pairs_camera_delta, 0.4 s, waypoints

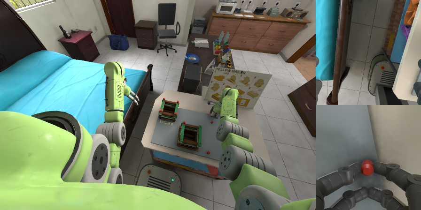R 453 83 869, 0 58 81, 42 -74 53, 10, tips 18 -14 146, 18 12 146, -18 4 143, -18 -7 144. L -213 -26 725, 0 58 81, 100 8 -6, 126, tips 18 74 147, 18 -74 147, -18 -74 147, -18 74 147. Base. Camera 788, 0 -58 -82

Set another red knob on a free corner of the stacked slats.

R: position x=-29 y=+0 z=-57 rotation rx=+0.1 ry=-0.2 rz=-0.5 grip=-10 thumb thumb_x=+0 thumb_y=+13 thumb_z=-6 index index_x=+0 index_y=-18 index_z=-8 middle middle_x=+0 middle_y=-11 middle_z=-5 ring ring_x=+0 ring_y=+12 ring_z=-5 | L: position x=+0 y=+0 z=+0 | base forward=+0 left=+0 turn_left=+0.0
